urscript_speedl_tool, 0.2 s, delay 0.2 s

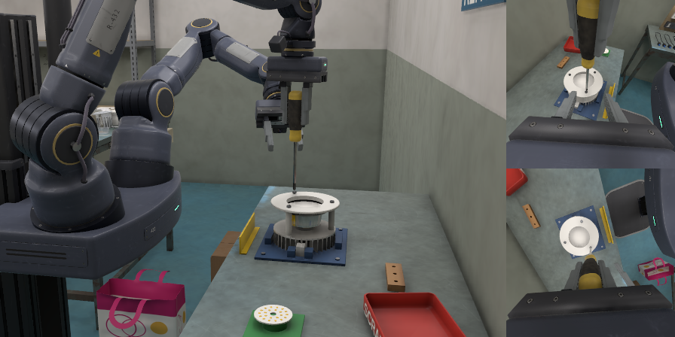R 85 165 1083, -1 100 -3, -91 0 41, 29. L 69 232 1150, 7 57 -82, -100 0 -9, 52. Base. Camera 415, 0 24 97, 100 0 0

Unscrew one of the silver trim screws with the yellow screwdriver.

speedl(in_tool([0.001, 0.004, 0.034, -0.01, 0.01, 0.06]), a=5) # right
rq_move(255) # right
speedl(in_tool([0.000, 0.000, 0.000, 0.00, 0.00, 0.00]), a=5) # left
rq_move(134) # left
set_base([0.000, 0.000, 0.00])
